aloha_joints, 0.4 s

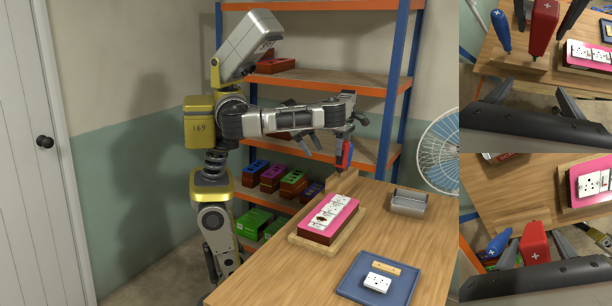R joints 96 9 -95 73 -84 88 104, 490 2 189, 0 0 -100, -65 -76 0, 66. L joints 35 37 -43 134 -136 87 24, 397 71 164, 46 -42 -79, -68 -74 0, 86. Torso joints 474. Base. Camera -46 -1368 715, 6 93 -36, 100 -7 -1
[0.618, 0.640, -0.746, 2.340, -2.365, 1.519, 0.422, 0.78, 1.668, 0.151, -1.650, 1.275, -1.461, 1.540, 1.820, 0.60, 0.474, 0.000, 0.000, 0.000]

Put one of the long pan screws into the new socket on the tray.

[0.618, 0.640, -0.746, 2.341, -2.366, 1.519, 0.423, 0.78, 1.703, 0.151, -1.629, 1.271, -1.436, 1.577, 1.818, 0.60, 0.474, 0.000, 0.000, 0.000]
